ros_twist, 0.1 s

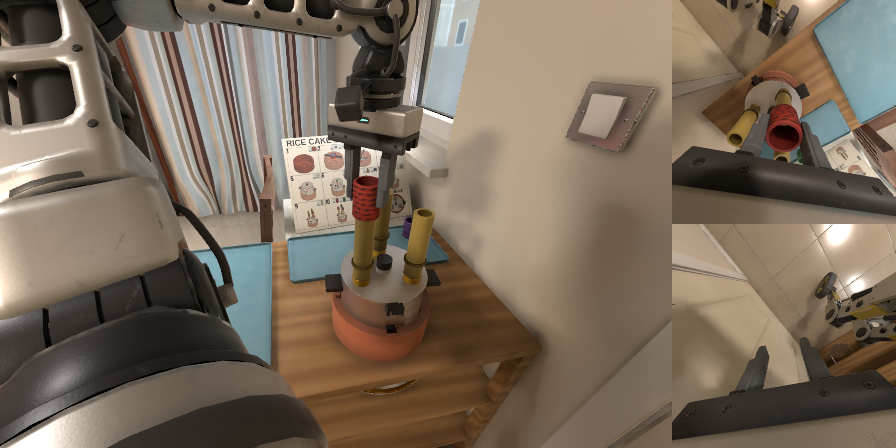R 211 -431 194, 0 0 -100, -66 75 0, 44. L 334 339 318, -1 0 -100, -30 95 1, 41. Base. Head 55 33. Camera 91 73 492, 48 69 -54, 82 -57 0

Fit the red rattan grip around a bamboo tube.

right_twist: {linear: {x: 0.000, y: 0.000, z: 0.000}, angular: {x: 0.00, y: 0.00, z: 0.00}}
right_gripper: {position: 0.044}
left_twist: {linear: {x: -0.001, y: -0.001, z: -0.024}, angular: {x: 0.00, y: 0.00, z: 0.00}}
left_gripper: {position: 0.001}
cmd_vel: {linear: {x: 0.000, y: 0.000}, angular: {z: 0.00}}
head: {pan: 0.00, tilt: 0.00}
